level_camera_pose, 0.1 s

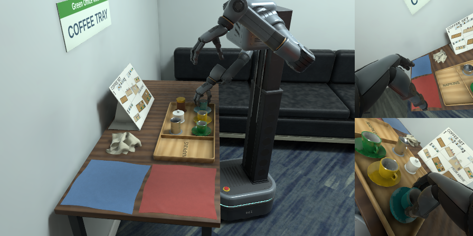R 145 803 1617, 0 100 0, -95 0 -32, 47, tips 17 13 124, 26 76 124, 6 77 125, -13 42 57. L 116 357 1133, 0 100 0, 98 0 20, 96, tips 17 13 122, 29 -106 123, 6 -107 125, -18 -107 121. Base. Camera 868, -1 49 87, 100 2 0
R536701654500600500405500468047t500500500i500500500m500500500r500500500 L529589533500600500598500520096t500500500i500500500m500500500r500500500 B500500500

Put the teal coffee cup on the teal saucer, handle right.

R536701654500600499405500467032t501514498i499494499m500493497r500499501
